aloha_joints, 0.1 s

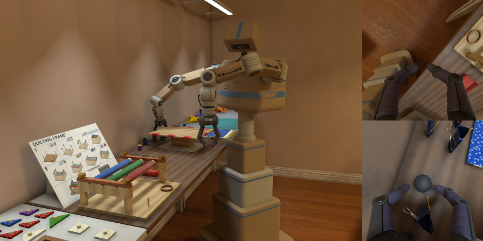R joints 77 43 -128 50 -69 1 -40, 311 -612 40, -30 -40 -87, -81 59 1, 55, tips 0 -36 146, 0 36 146. L joints 103 25 -122 66 -69 21 -61, 487 319 183, 0 0 -100, 98 -21 0, 18, tips 0 17 146, 0 -17 147. Torso joints 586. Base. Camera 1213 1445 548, -45 -87 -18, -88 46 -3
[1.789, 0.445, -2.136, 1.150, -1.206, 0.360, -1.062, 0.14, 0.000, 0.017, 0.146, 0.000, -0.017, 0.147, 1.342, 0.748, -2.238, 0.868, -1.203, 0.025, -0.697, 0.44, 0.000, -0.036, 0.146, 0.000, 0.036, 0.146, 0.586, 0.000, 0.000, 0.000]

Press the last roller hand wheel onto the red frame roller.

[1.789, 0.445, -2.136, 1.150, -1.206, 0.360, -1.062, 0.14, 0.000, 0.017, 0.146, 0.000, -0.017, 0.147, 1.290, 0.731, -2.246, 0.804, -1.158, 0.046, -0.715, 0.44, 0.000, -0.037, 0.146, 0.000, 0.036, 0.146, 0.586, 0.000, 0.000, 0.000]
